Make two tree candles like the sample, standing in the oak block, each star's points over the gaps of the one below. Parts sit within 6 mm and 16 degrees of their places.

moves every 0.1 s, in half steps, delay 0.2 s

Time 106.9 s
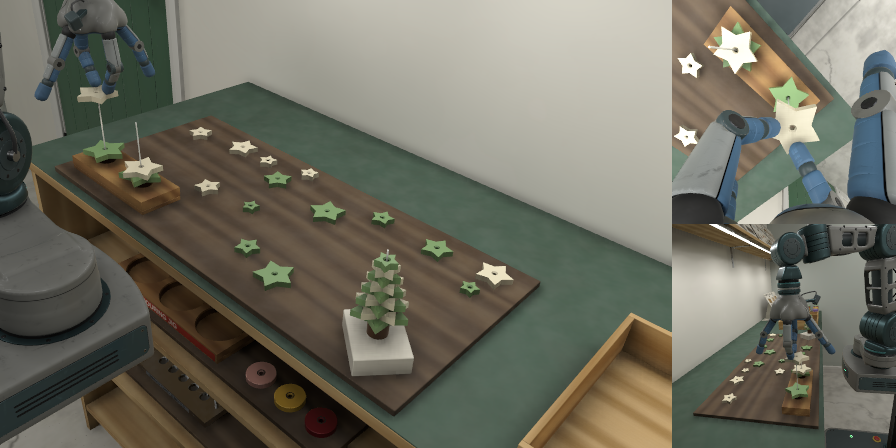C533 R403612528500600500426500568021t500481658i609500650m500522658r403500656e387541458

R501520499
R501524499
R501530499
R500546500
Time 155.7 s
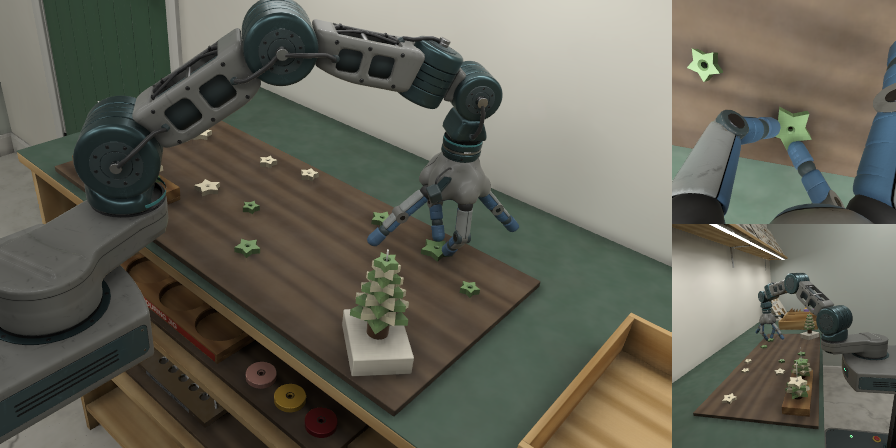C533 R555650473500600500473500596017t500482658i624500638m500519658r376500639e486568463

Rt500506500m500495500
Rt500503498m500495498
Rt500510494i496500503m500485491r502500502
R499502501t500516489i494500505m500475484r506500505
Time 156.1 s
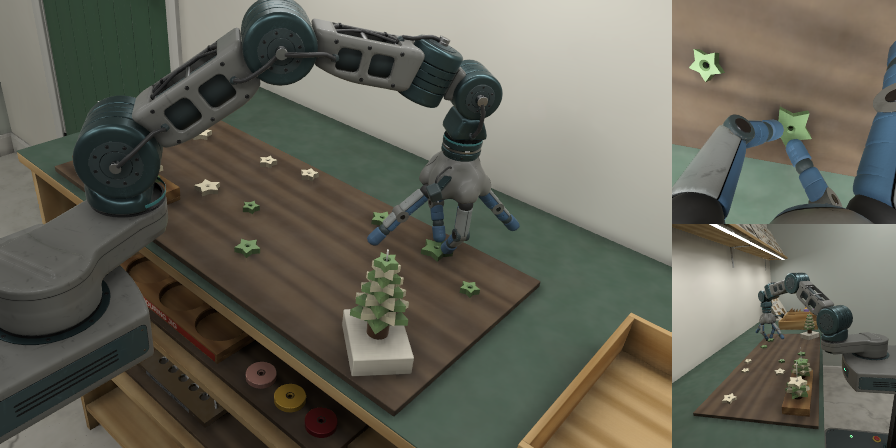C533 R555650473500600500473500596012t500485658i623500638m500516658r376500639e486567463

R494490503t500519488i493500505m500472482r507500506
R483474506t500518489i493500505r507500506e479490505
R453466516i493500505r507500505
R425466526i494500504r507500505
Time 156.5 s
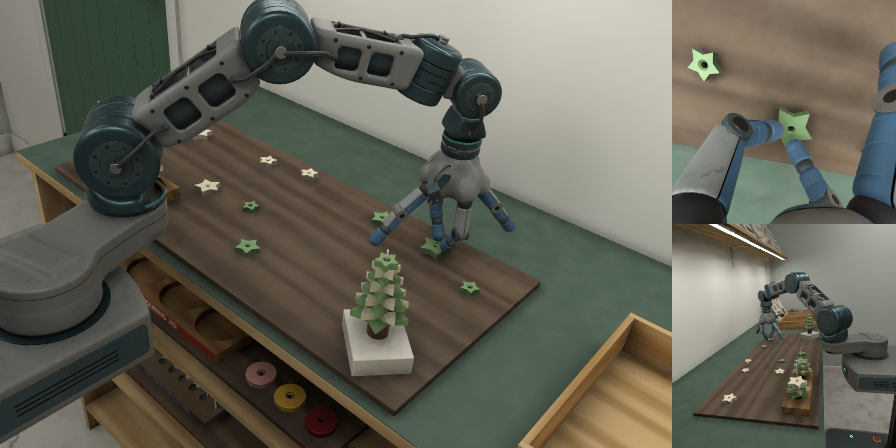C533 R553646474500600500473500596012t500486657i615500644m500517658r384500645e484566463

R408466533500502500500i494500504r507500505
R403464533i494500504r507500505
R403464533r507500504
R403464533499502501500i495500503r503500502
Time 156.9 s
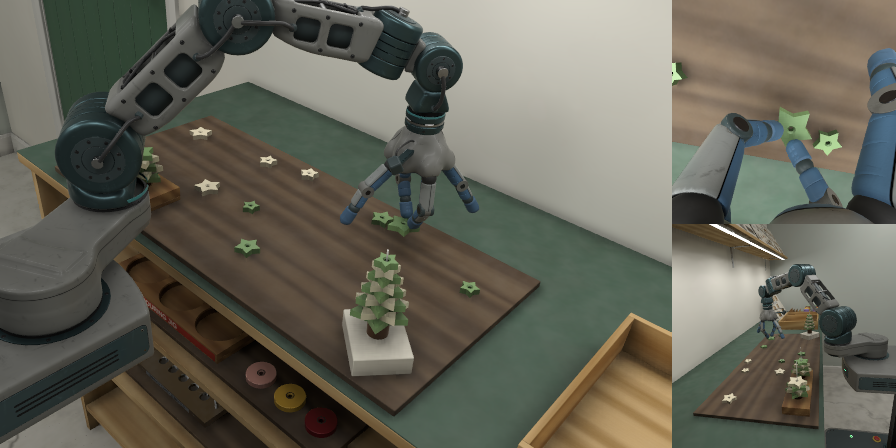C533 R533639481501600500474500597012t500486657i608500649m500517658r392500651e467557466

R405464533i495500503r502500501
R404464534i495500503r503500501
R403464533i496500503r502500501
R403464533499502501500i496500503r503500501
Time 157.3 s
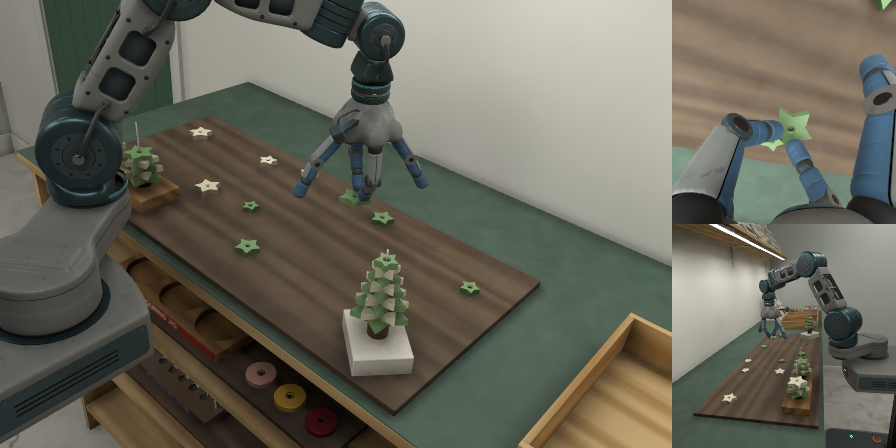C533 R512632488501600500475500597012t500486657i603500653m500517658r396500653e448548468

R401466535i495500503r504500502
R401466535
R404464534r504500502
R404464534500502503500
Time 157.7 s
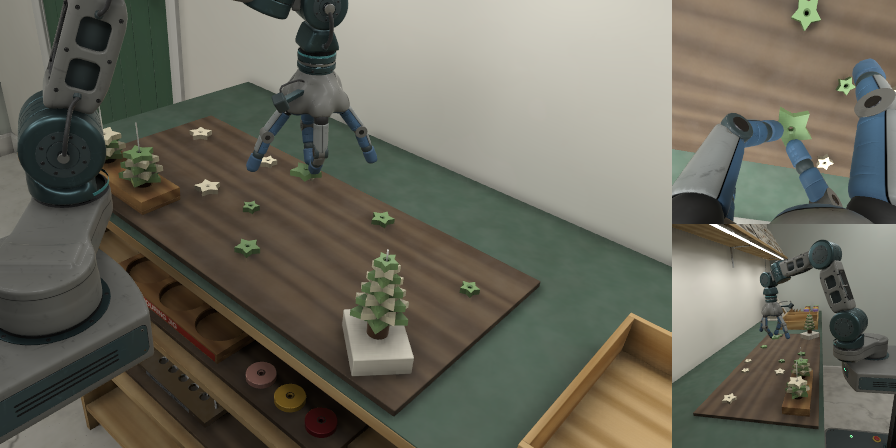C533 R491624495501600500476500597012t500486657i598500656m500517658r400500655e429543467

R403466536
R404466534
R403464533
R403466533500502500500
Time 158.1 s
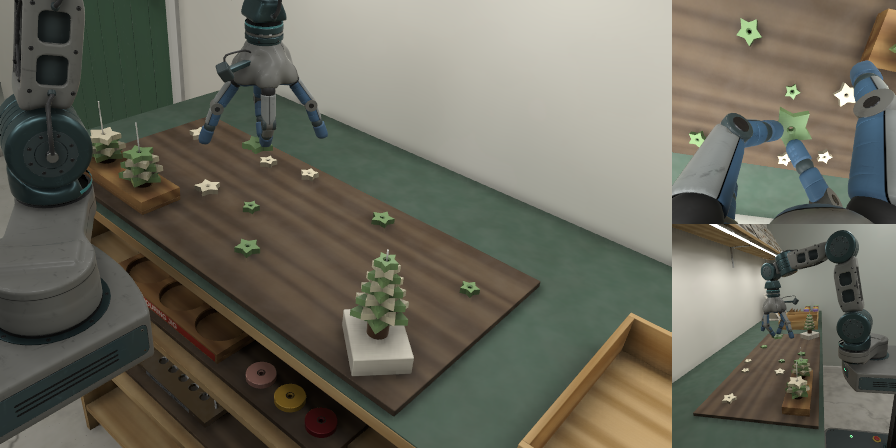C533 R473618502500600500477500597012t500486657i598500656m500517658r402500656e413540463

R403470536e443500483
R401474535e448500486
R400480533
R401486535500502503500
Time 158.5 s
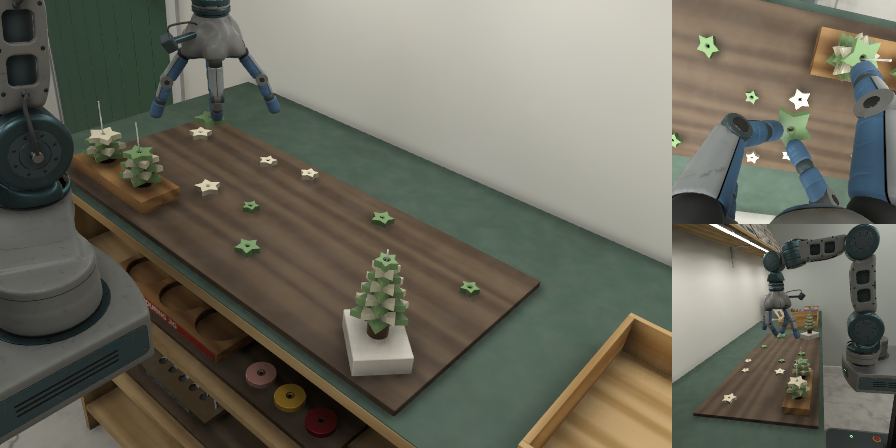C533 R451611509501600500478500598012t500486657i598500656m500517658r402500656e400540459

R400492536
R398496538
R397500536500500500500
R398500535
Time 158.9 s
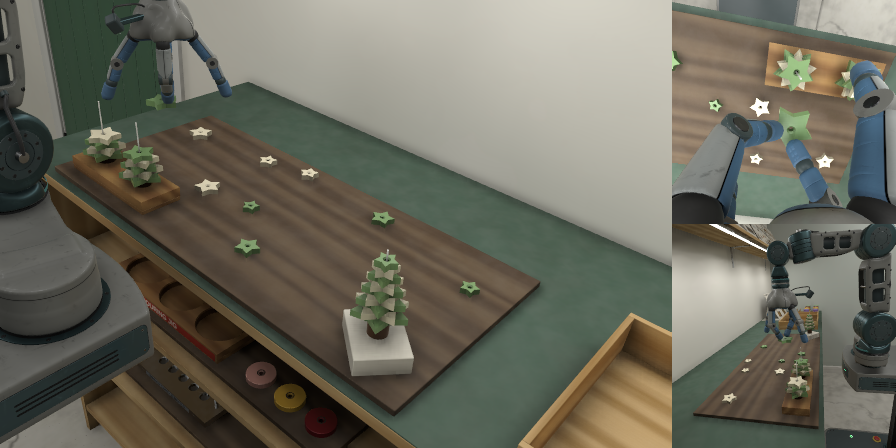C533 R430609517500600500479500598012t500486657i598500656m500517658r402500656e392540456

R403500533
R410502531501500501500
R435512524
R462520515
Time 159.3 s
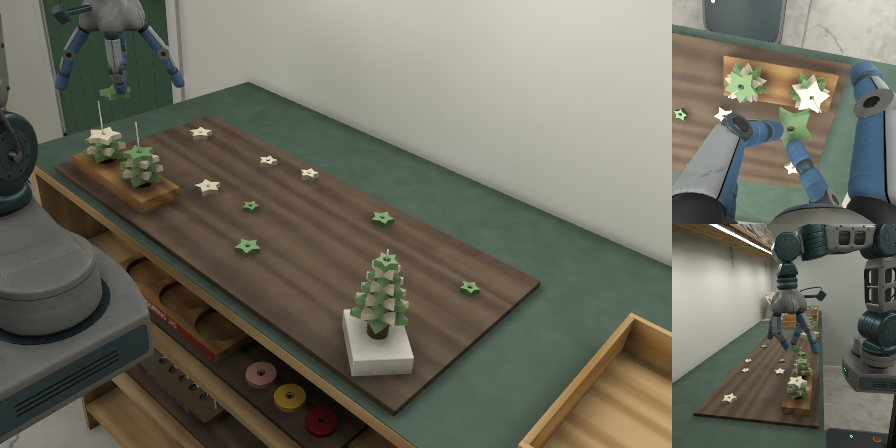C533 R406609525501600500480501598012t500486657i598500656m500517658r402500656e388540455

R486514506
hold
hold
hold
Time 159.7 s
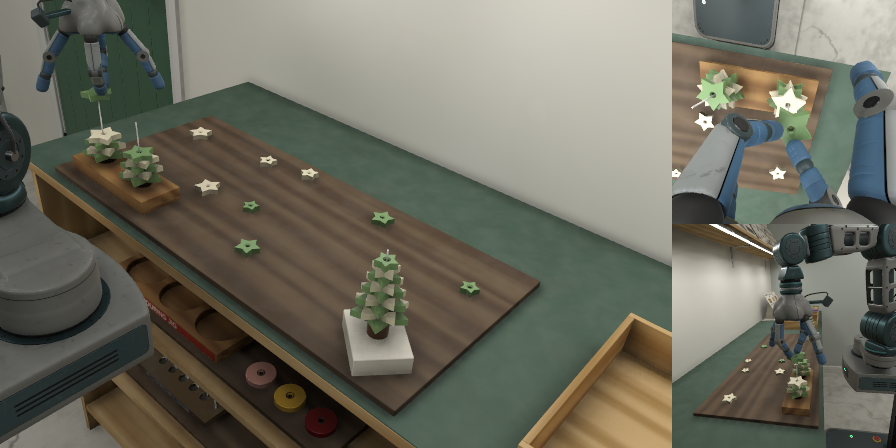C533 R403612526500600500479500598012t500486657i598500656m500517658r402500656e387540456

hold
R501510499500502500500
R500520497
R500528497
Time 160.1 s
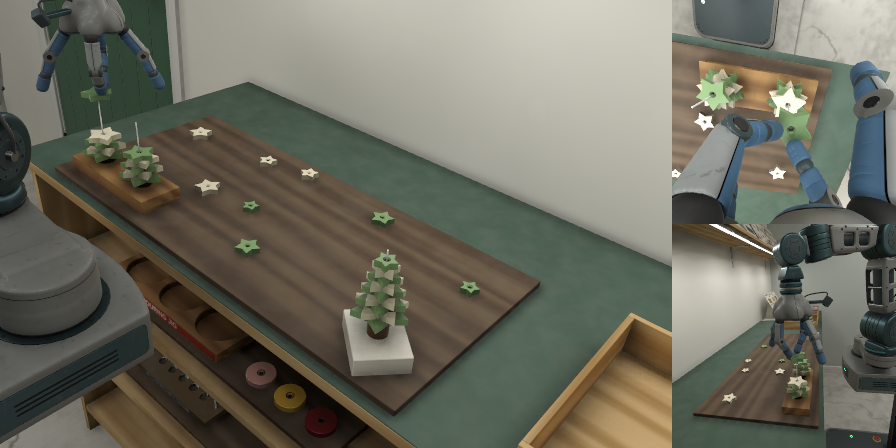C533 R403613526500600500480500598012t500486657i598500656m500517658r402500656e387540456

R500534497
R500548500
R500560500
R500556500e496506513
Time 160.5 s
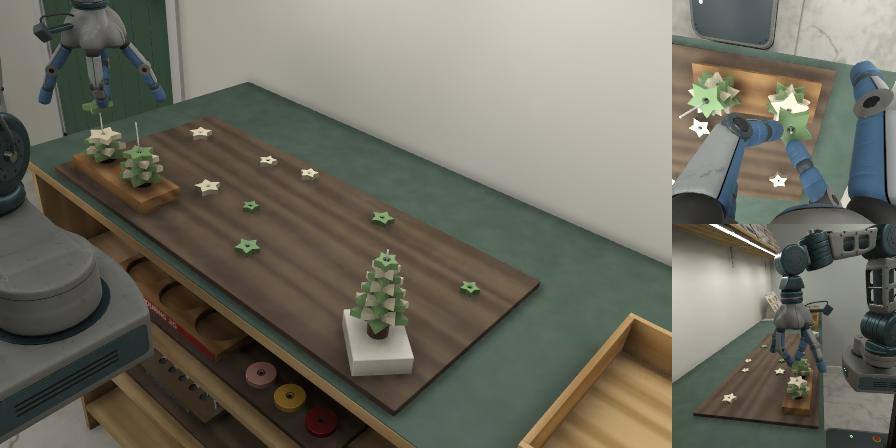C533 R403622526500600500480500598012t500486657i598500656m500517658r402500656e387540457

R500540500e495506509
R500520497
R501506499
hold
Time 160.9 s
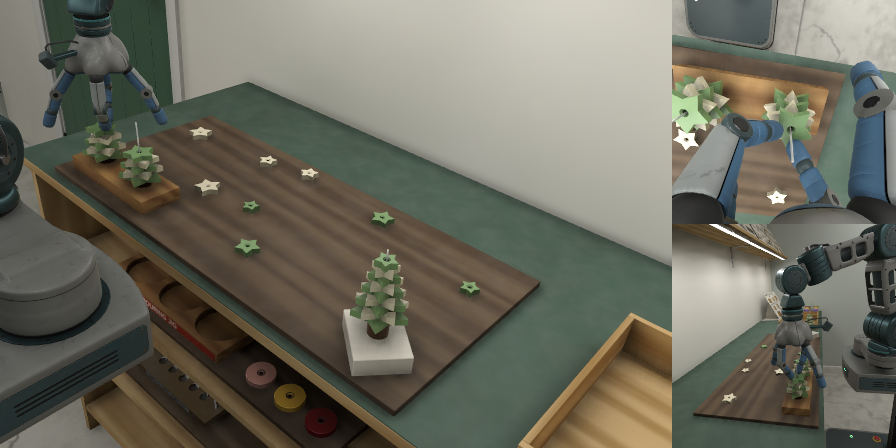C533 R403630526500600500480500598012t500486657i598500656m500517658r402500656e387541460

hold
R500500500t500516491i502500499m500475484r498500499
R500502500t500507495i512500493m500486491r488500493
Rt500496499i521500487m500500498r481500488
R500498500t500493500i519500487m500505499r481500487
R500480500t500493501i514500490m500506500r486500490
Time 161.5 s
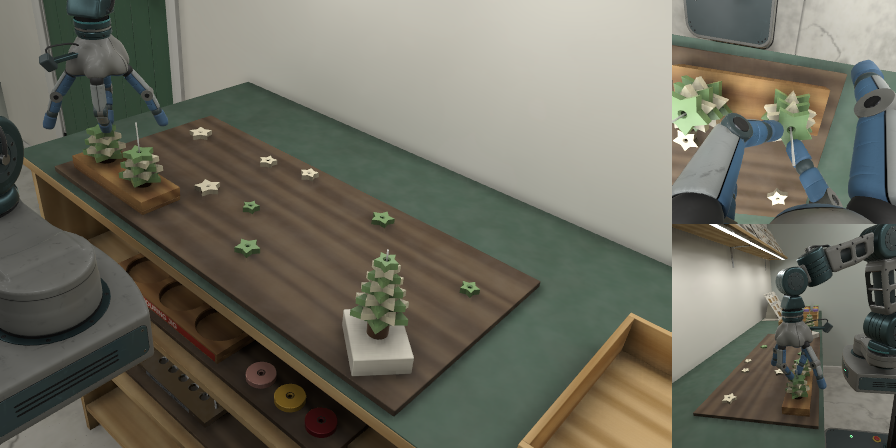C533 R403630526500600500480500598013t500484657i608500650m500516657r392500650e387541460

R501458501i509500492r491500493
R508434510500498500500m500502501r494500495
R517424520500494500500i503500497
R535446545499480501500
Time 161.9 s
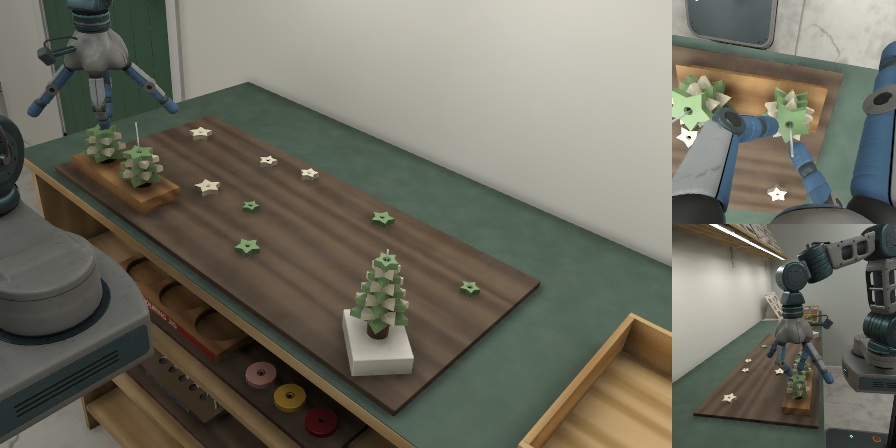C533 R403624526500600500480500598025t500478657i622500640m500522657r378500640e387541458

R551480565499468501500t500501500
R559512575500464500500
R554530571500462500500
R550546567501462501500
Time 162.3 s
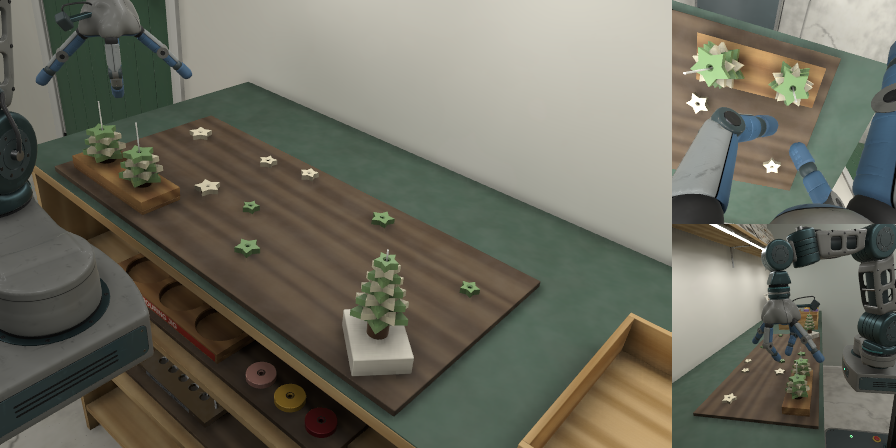C533 R413615539500600500461500592024t500478657i624500638m500522658r376500638e394543470

R551560568501462501500e539532573
R554568568503462500500
R550568567501460499500
R553566567501460499500
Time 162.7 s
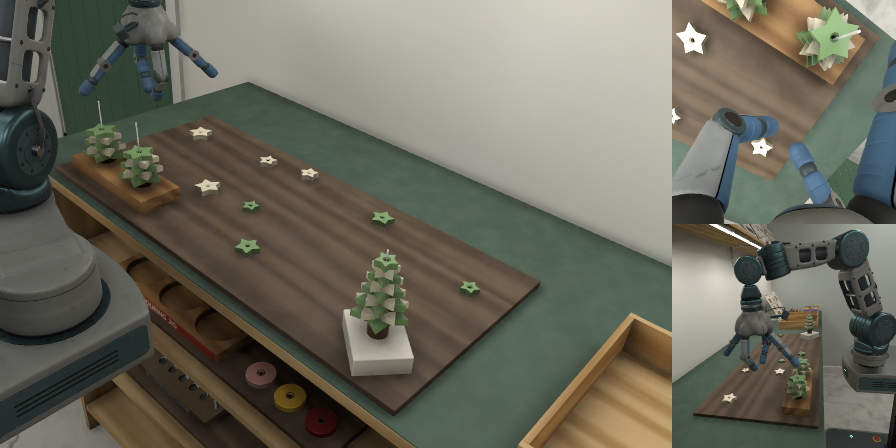C533 R424627553500600499437500577024t500479657i624500638m500522658r376500638e403549486

R553566567503462500500
R545560560503462500500
R539554552503466500500
R526550537503478500500
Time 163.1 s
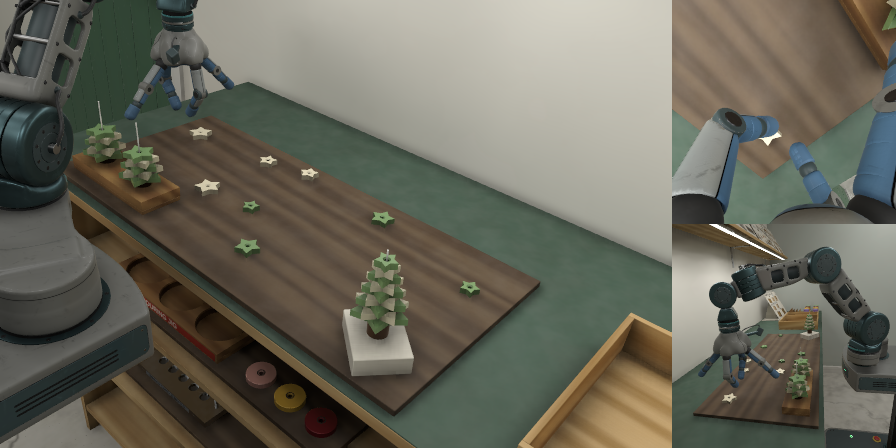C533 R435640567500600499417501556024t500479657i624500638m500522658r376500638e413559501

R515544522
R506526508
hold
hold
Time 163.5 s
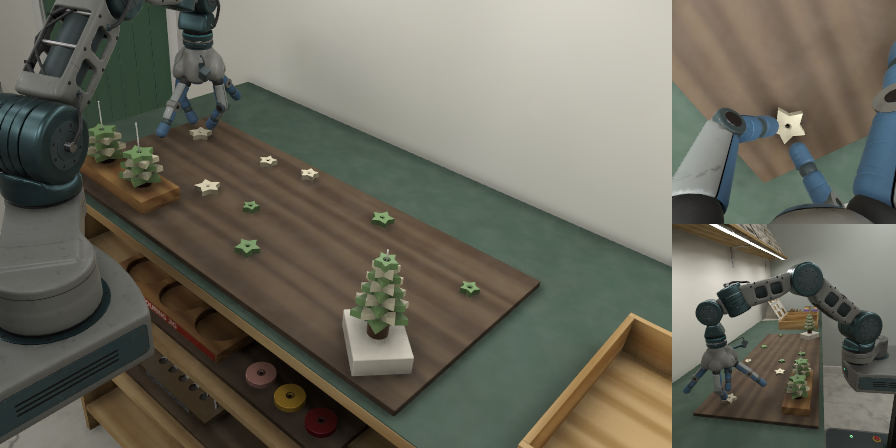C533 R438649572500600499412500548024t500479657i624500638m500522658r376500638e417565506

hold
R500504500t500505500m500495500
R500506500
R500506500t500505500m500494500
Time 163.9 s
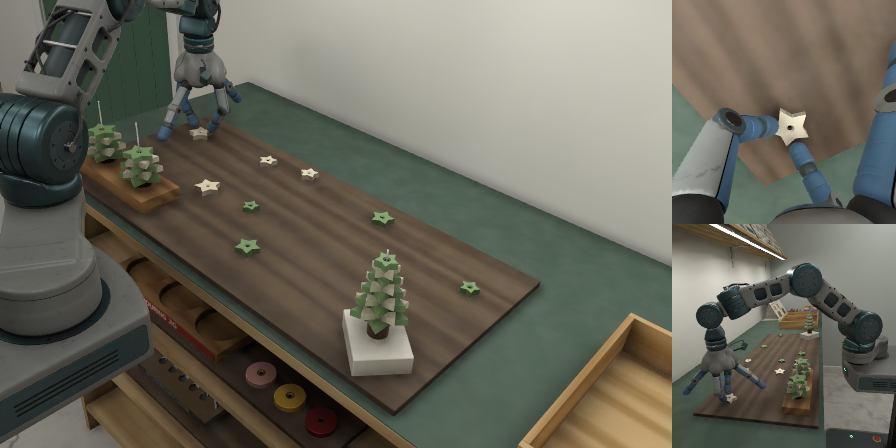C533 R438649572500600500412500548024t500479657i624500638m500522658r376500638e417565506

R500502500t500505500m500494500
Rt500505500m500494500
Rt500505500m500494500
Rt500501500
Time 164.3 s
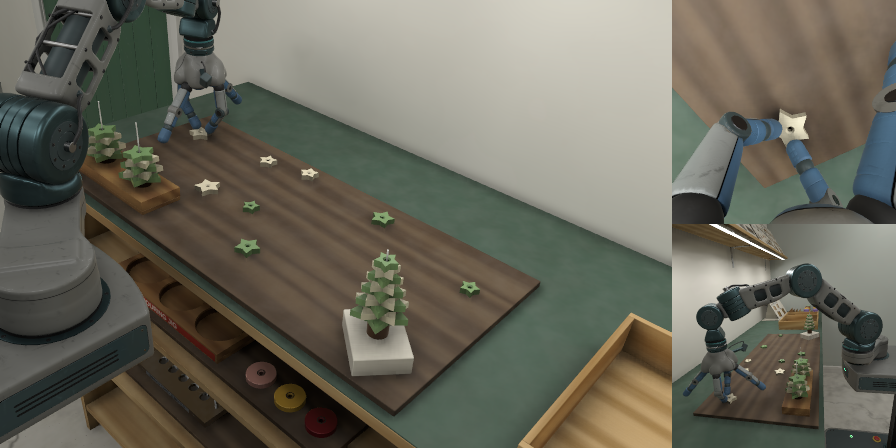C533 R438650572500600500412500548011t500486658i624500638m500515658r376500638e417565506

Rt500506497i498500502m500491495r502500501
Rt500512493i494500505m500483489r507500506
R501502499t500516490i493500506m500476484
R498486496i493500505m500476485r507500505
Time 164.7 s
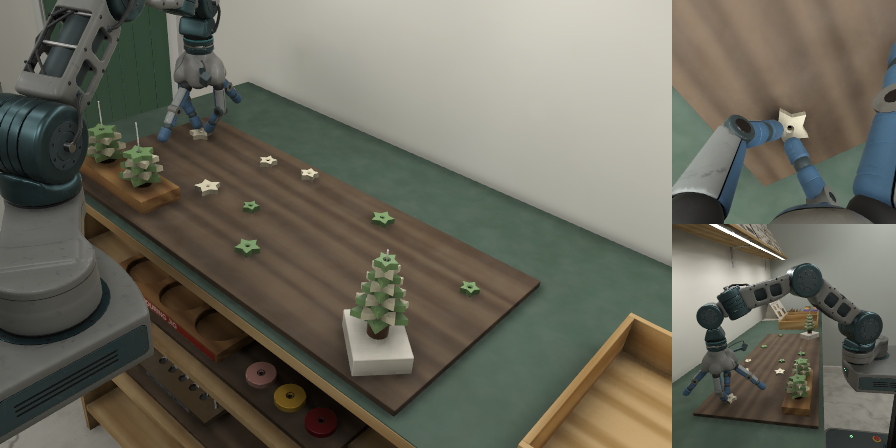C533 R438650572500600500412500548008t500486658i623500639m500514659r377500639e417565506

R492466490i493500505r507500505
R480442477500504500500i493500505r507500505
R468426460500508500500i493500505r507500505e465460455
R461416451500510500500i493500505r507500505
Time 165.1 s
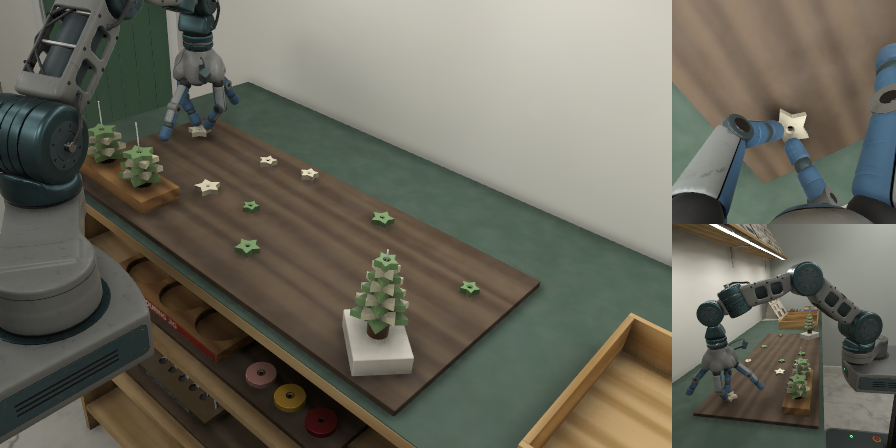C533 R437643570500600500413500549009t500486657i614500646m500514658r387500647e415561503

R458412448500510500500i493500504r507500504
R461412448497510500500i493500504r507500504
R459414447497510500500i492500504r508500504
R453418441497510500500r507500504
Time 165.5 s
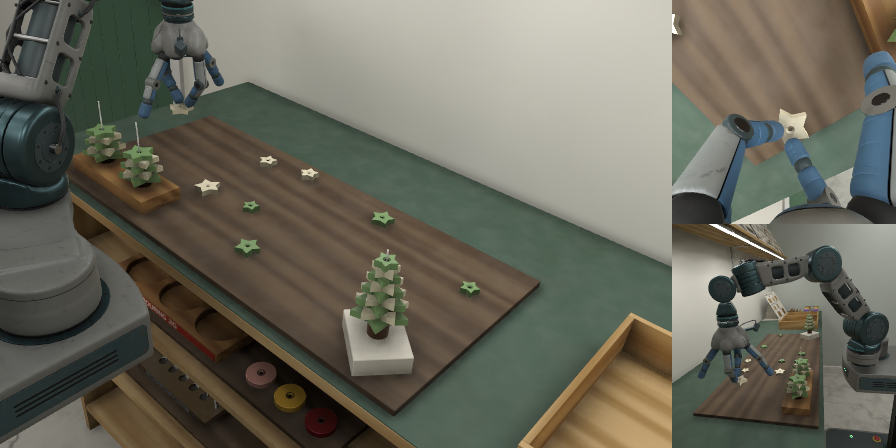C533 R429627561500600501416499554009t500486657i606500651m500514658r394500652e407551490

R449428435499512501500i494500503
R441450428499512501500
R437472421497510500500
R435492420497510500500e447482422
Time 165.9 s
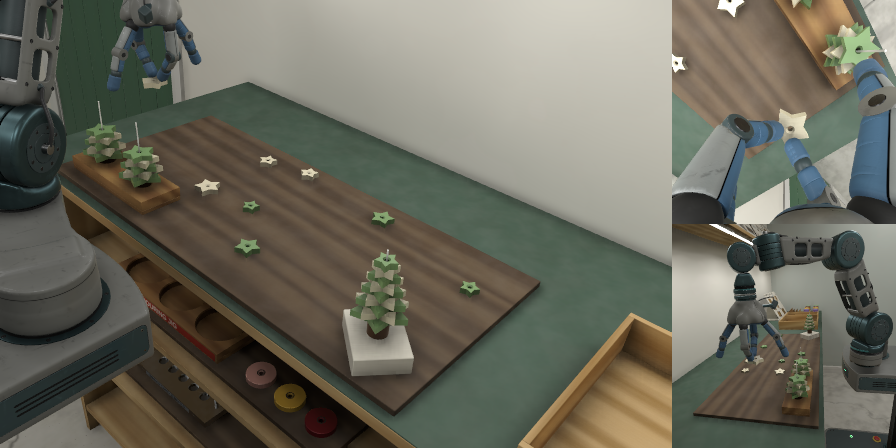C533 R417610546500600501421499562009t500487657i598500655m500514658r402500656e399544475

R438508422497508500500
R452516437497506500500
R468514460497506500500
R485508481
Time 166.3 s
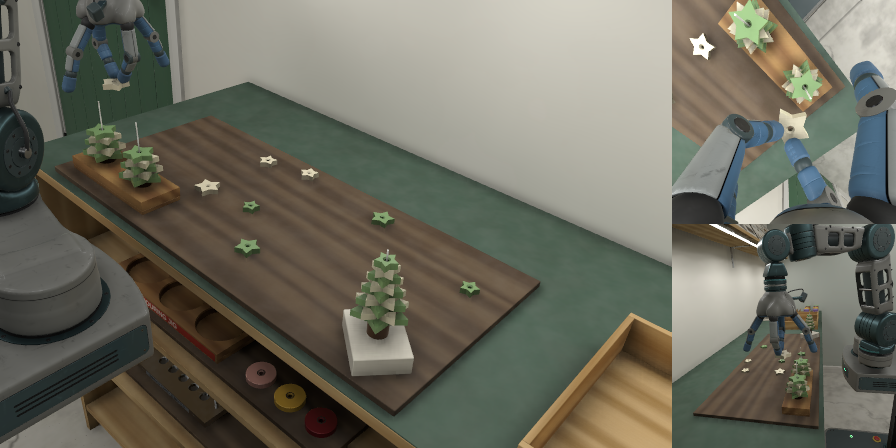C533 R405610531500600501425500566009t500487657i598500656m500514658r402500656e389540459

hold
hold
hold
hold
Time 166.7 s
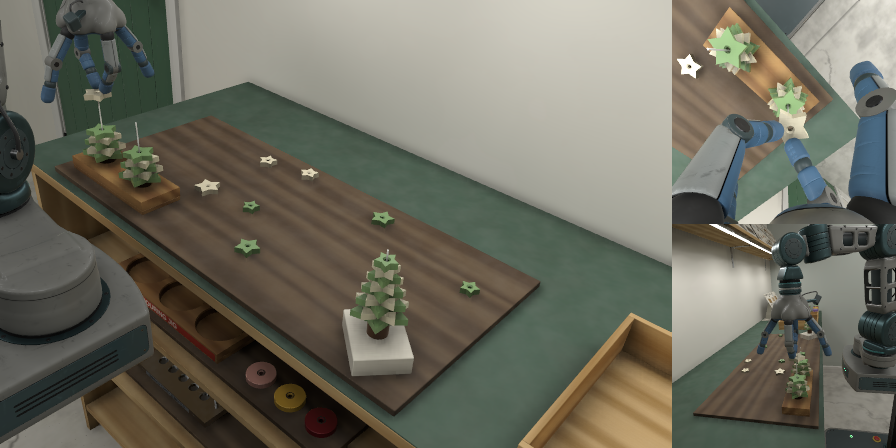C533 R402612527500600500426500568009t500487657i597500656m500514658r402500656e388540457

R500510500
R501518499
R501524499
R500528500
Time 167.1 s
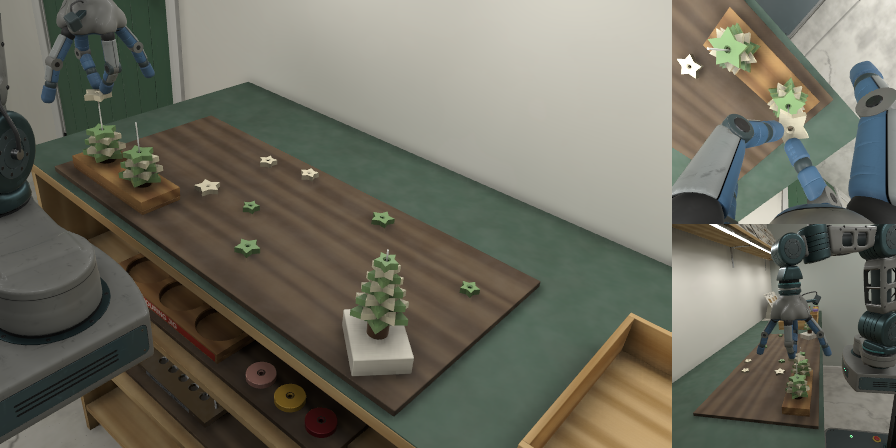C533 R403613527500600499426500568009t500487657i597500656m500514658r402500656e388540458

R500540500
R500550500
R500548500
R500536500
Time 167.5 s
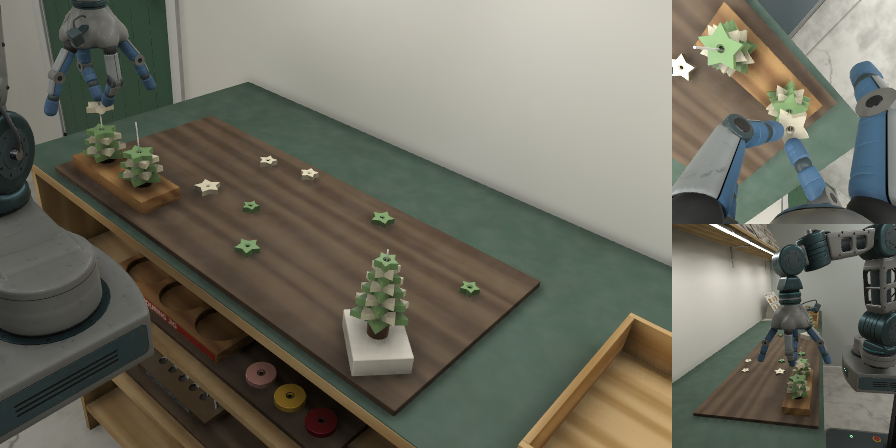C533 R403622527500600499426501568009t500487657i597500656m500514658r402500656e388541459

R501518499
hold
hold
hold
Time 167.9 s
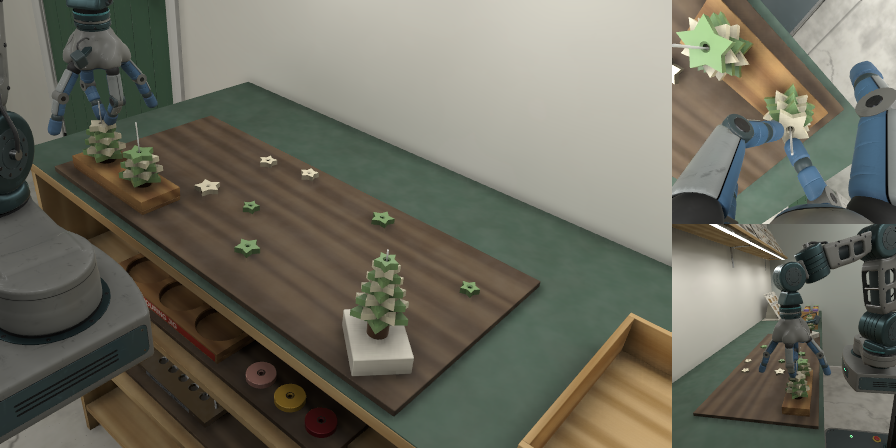C533 R403627527500600499426500568009t500487657i597500656m500514658r402500656e388541460

R500500500m500476485
R500502500t500510494i507500497m500483489r493500496
Rt500500498i518500490m500497496r482500489
R500498500t500493500i520500487m500506499r482500489
R500480500t500492501i516500489m500508500r486500490
R501458499t500492501i512500491r488500490
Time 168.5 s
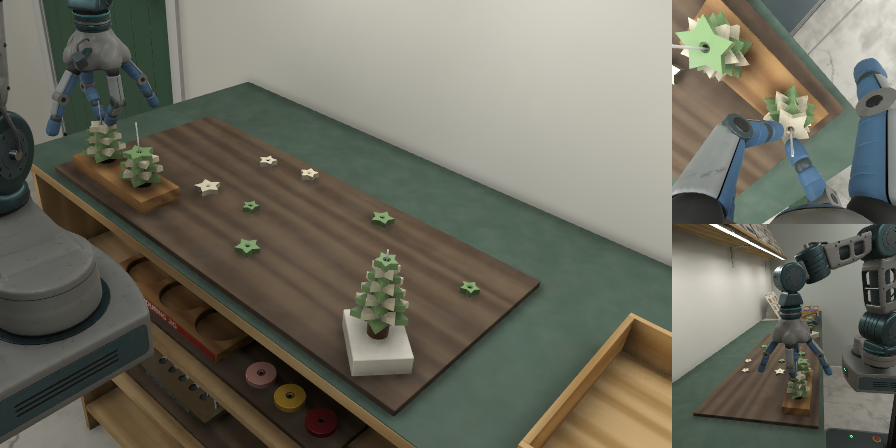C533 R403627527500600499426500568011t500485656i612500648m500514656r388500648e388541460

R511434497t500497501i508500494
R528422493500496500500m500501500
R560450487500488500500t500501500
R590490479500480500500
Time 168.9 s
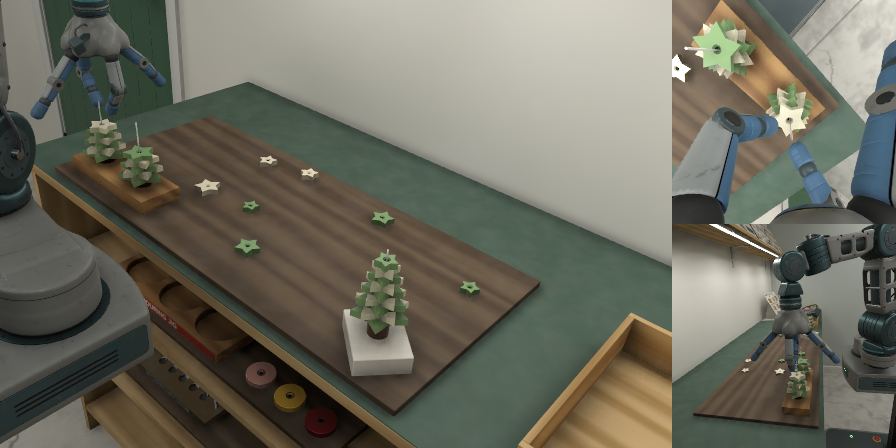C533 R405615527500600500426500567025t500478658i623500639m500522657r377500639e389540457

R597532477499476501500e522500509
R590556479500474500500
R580572481500474500500
R580576480500474500500
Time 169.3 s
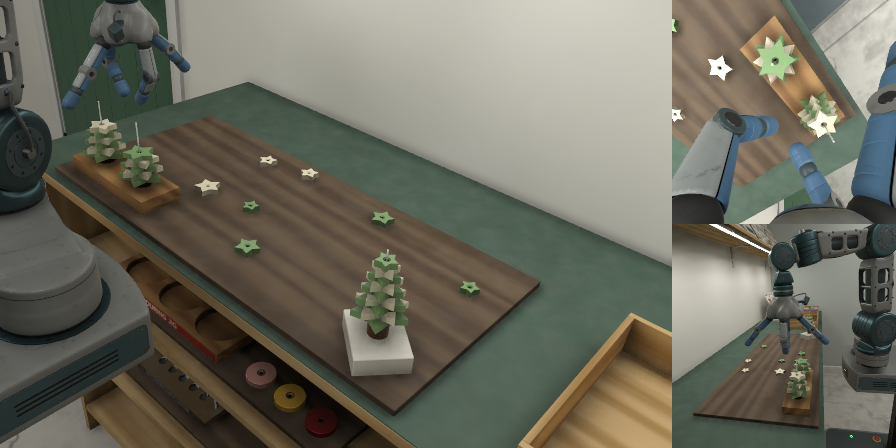C533 R424619522499600500415499553024t500478658i624500638m500522657r377500638e394540458

R580578481500476497500
R577578481500476497500
R573574482501476499500
R566570484501478499500
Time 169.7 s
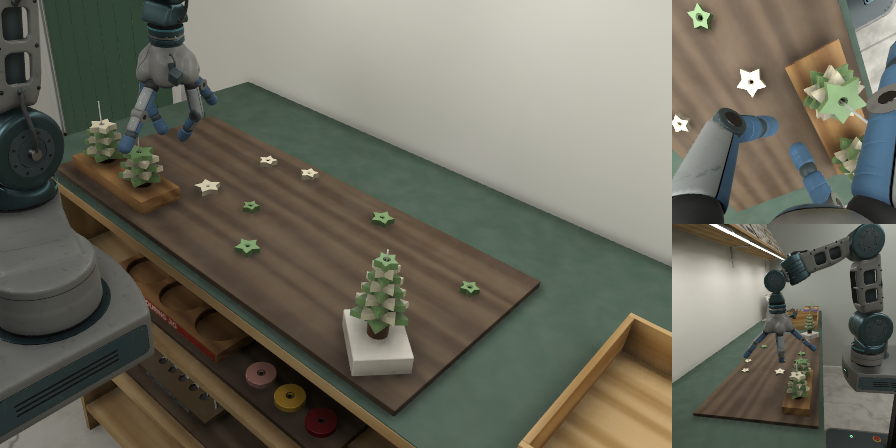C533 R441635518499600500407500536024t500478658i624500638m500522657r377500638e403541465

R545558489501486499500
R522546493
R507526498
hold
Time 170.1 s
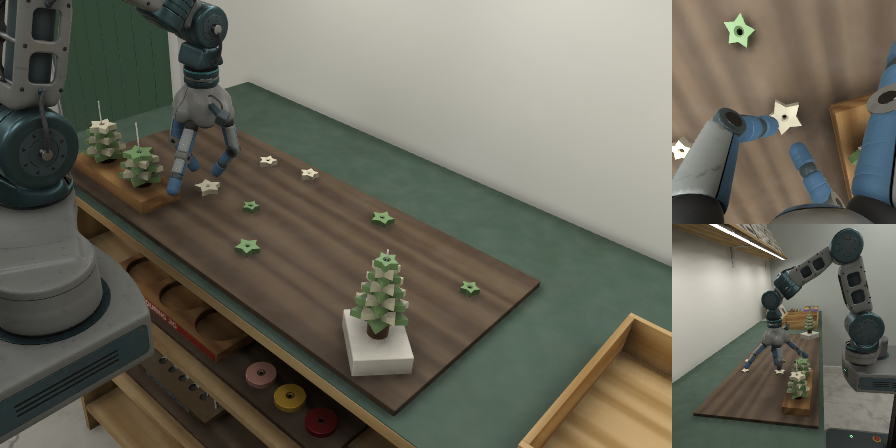C533 R451648516499600500403499526024t500478658i624500638m500522657r377500638e412543471

R500500500
hold
Rt500505500m500495500r499500500
R500502500
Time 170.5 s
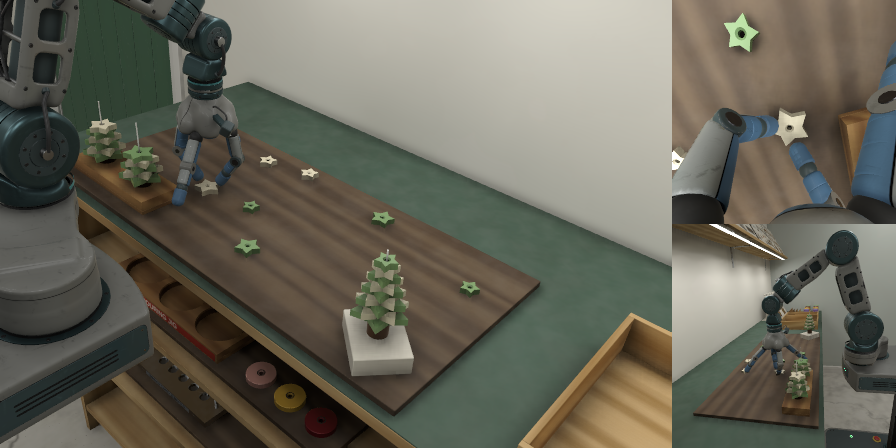C533 R451649516500600500404500526024t500478658i624500638m500522657r377500638e412543471

R500506500t500506500m500495500
Rt500506500m500495500
Rt500506500m500495500
Rt500506500m500495500
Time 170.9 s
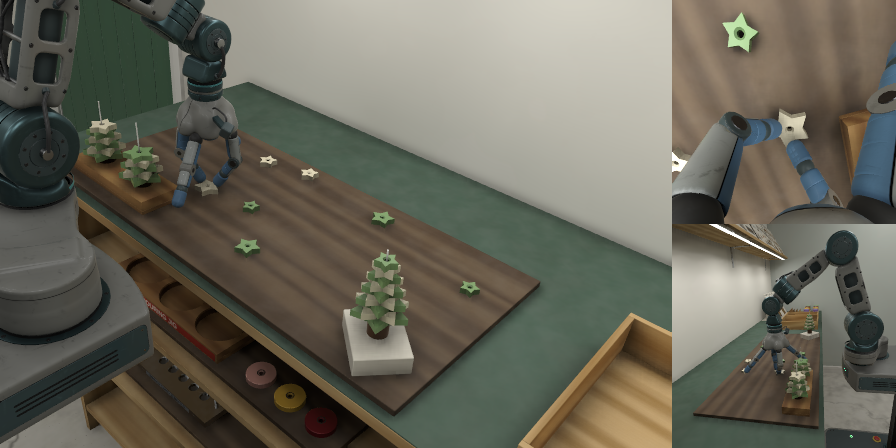C533 R451650516500600500404500526010t500486658i624500638m500515657r376500638e413543471

Rt500502499m500498499
Rt500507496i499500501m500490495r502500501
Rt500512492i495500504m500482489r505500504
Rt500516490i493500506m500477485r507500506
R500500500i493500506m500477486r507500505
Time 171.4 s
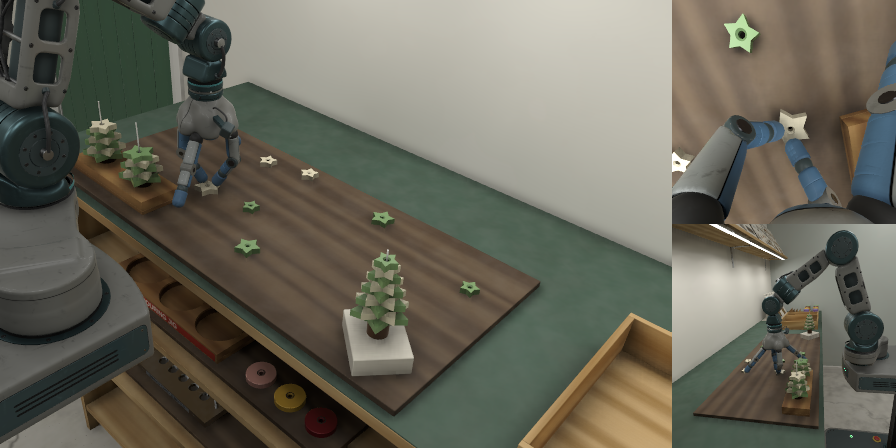C533 R451650516500600500404500526009t500487658i622500640m500515658r378500640e412543471

R497486500i493500505r507500505
R491466498500504500500i493500505r507500505
R477440493500514500500i493500505r507500505
R465418488500522500500i493500505r507500505
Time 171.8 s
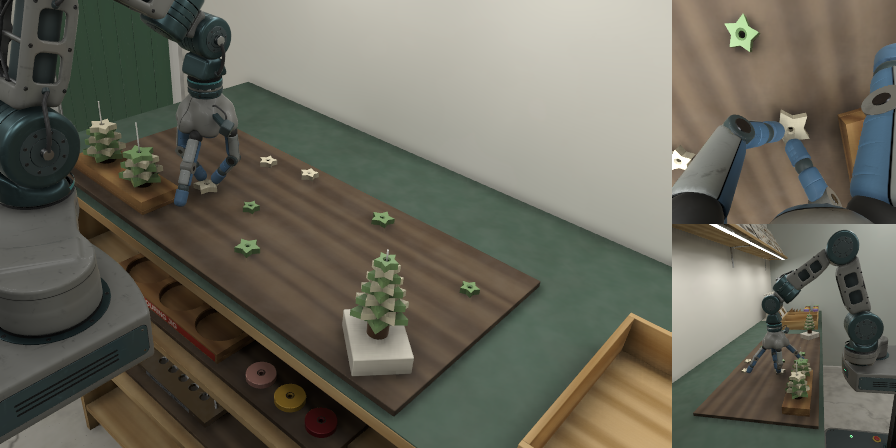C533 R450645515500600500404500529009t500488657i613500647m500516658r387500647e411542470

R457408485499526501500i493500505r507500504
R454404485499528501500i494500504r507500504
R454402485499528501500i497500502r508500504e447498457
R452406484499528501500i500500499
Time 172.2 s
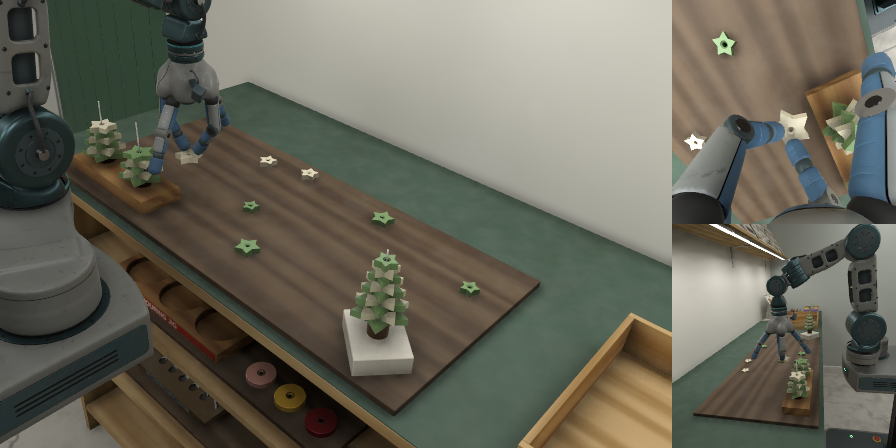C533 R441625512500600501412500547009t500488657i605500653m500516658r396500652e399540459

R444424482497528500500i501500499r505500503
R443448483497528500500i499500500r504500502
R447478484499522501500i495500502
R457502485499514501500
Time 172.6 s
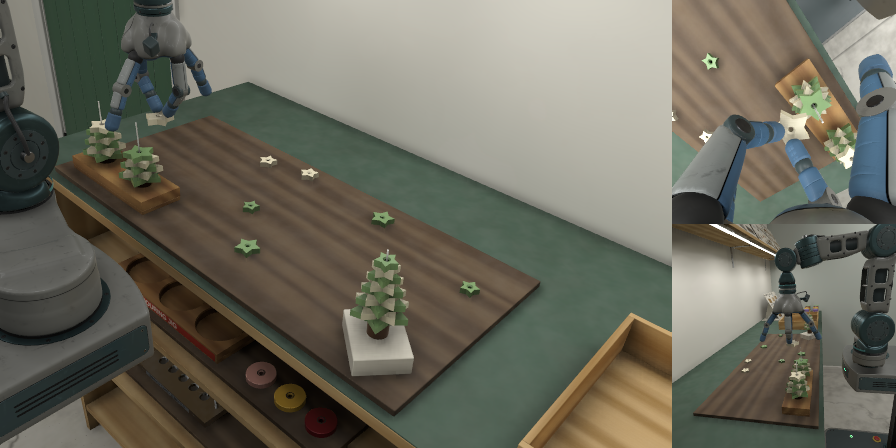C533 R429611509501600500423500564009t500488657i604500653m500516658r402500655e390540450

R476508491499508501500i495500503
hold
Rt500513493i497500502m500479488
Rt500508496m500486493
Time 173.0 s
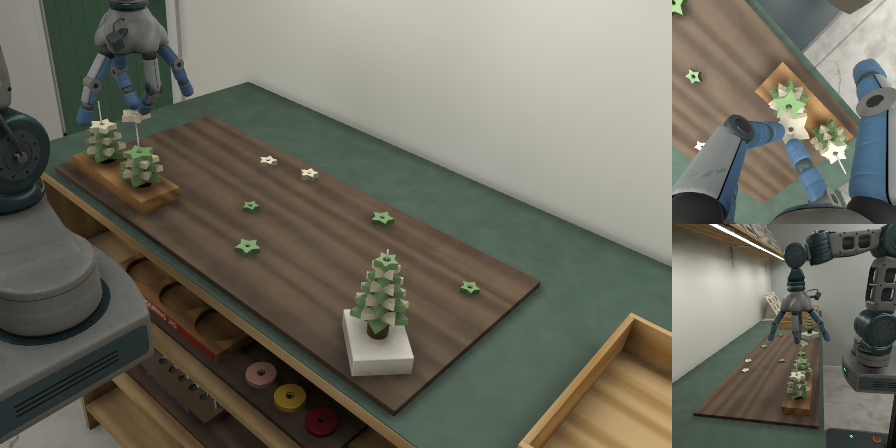C533 R425612507500600500427500568009t500488657i599500655m500516658r403500656e387540446

R500502500t500507497i499500500m500488494
R501508499i500500499
R503516497500502500500
R503522497i499500500
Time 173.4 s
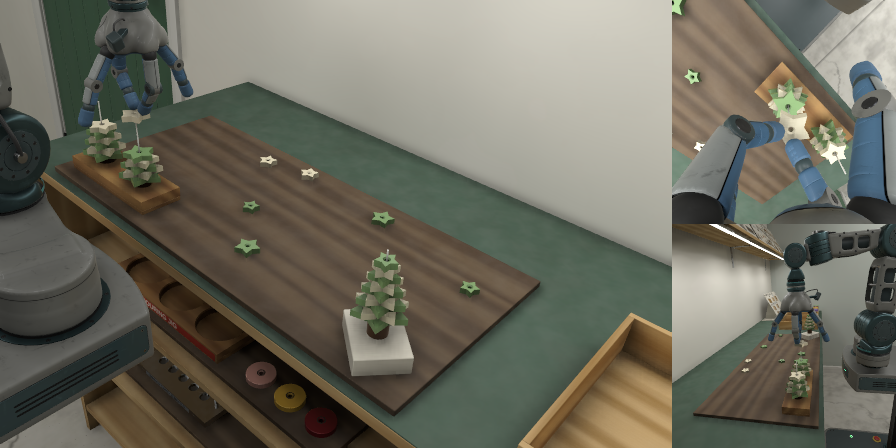C533 R425613507500600500426500568009t500488658i597500656m500516658r403500656e387540446

R500528500
R500542500
R500552500
R500548500t500508496m500487493
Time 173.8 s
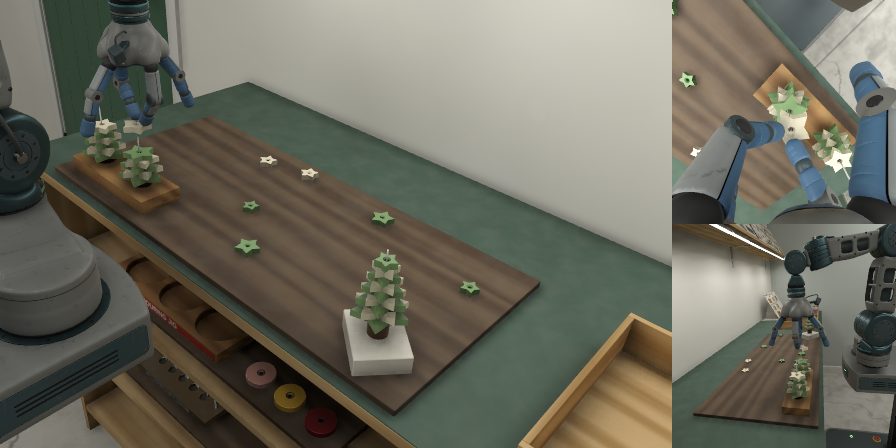C533 R425621507500600499427500568009t500488658i597500656m500516658r403500656e387540447

R500536500t500509495i501500500m500485492
R500518500t500511494m500483490
Rt500509495m500485492
Rt500507496i499500500m500488494
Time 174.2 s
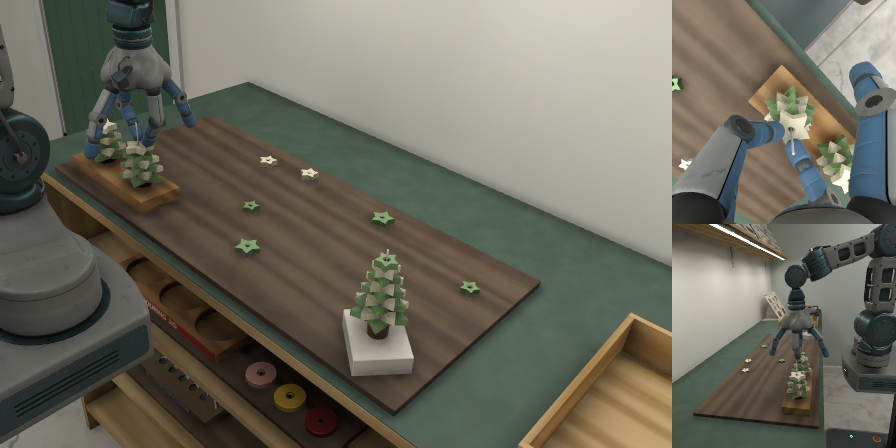C533 R425627507500600499427500568009t500488658i598500656m500516658r403500656e389540449

hold
Ri499500500m500489494
R500502500t500503498i507500497m500492496r493500497
Rt500497499i515500492m500499498r482500490
Rt500493500i520500488m500504499r479500487
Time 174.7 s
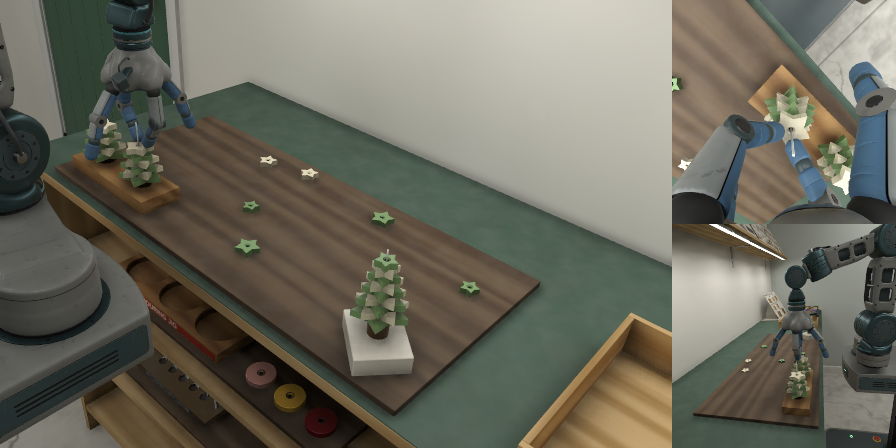C533 R425627507500600500427500568009t500488657i597500656m500516658r403500656e388540449

R501498499t500493501i518500488m500505500r483500488
R501480499t500495501i513500490r488500490
R501458499i509500493
R510434492500502500500
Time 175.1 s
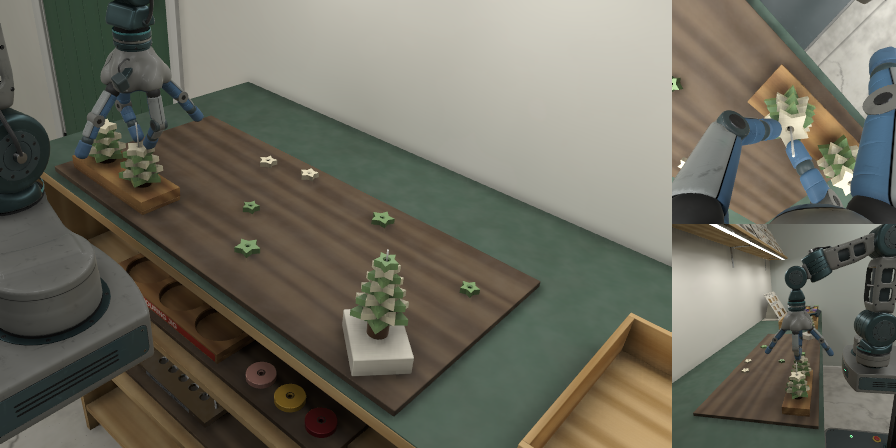C533 R425626507500600500427500568020t500480658i619500642m500519657r380500642e388540448

R523424483500504500500
R551446462500512500500
R575480444499518501500
R585514436499522501500
